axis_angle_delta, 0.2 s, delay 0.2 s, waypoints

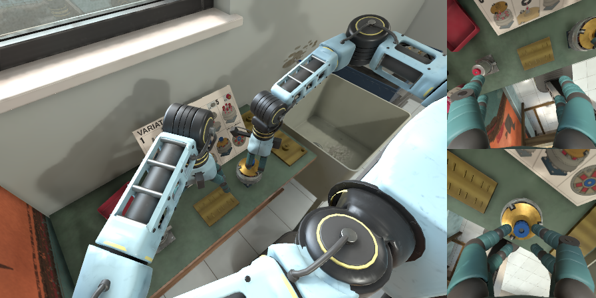R 366 54 105, 0 0 -100, 59 -81 0, 30, tips 19 -23 131, 19 23 131, -19 23 131, -19 -23 131. L 344 277 196, 0 0 -100, -30 -95 0, 112, tips 19 67 131, 19 -66 131, -19 -66 131, -19 66 131. Base. Camera 99 391 684, 50 -38 -78, -59 -80 1

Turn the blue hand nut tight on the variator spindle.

right position: 1.7 -0.7 0.0; rotation: 0.00 0.00 1.00 61.6; gripper: 2.8; thumb: 0.0 0.0 0.0; index: 0.0 0.0 0.0; middle: 0.0 0.0 0.0; ring: 0.0 0.0 0.0
left position: 0.0 -0.1 0.0; rotation: 0.30 0.95 0.13 0.2; thumb: 0.0 0.0 0.0; index: 0.0 0.0 0.0; middle: 0.0 0.0 0.0; ring: 0.0 0.0 0.0
base: 0.0 0.0 0.0
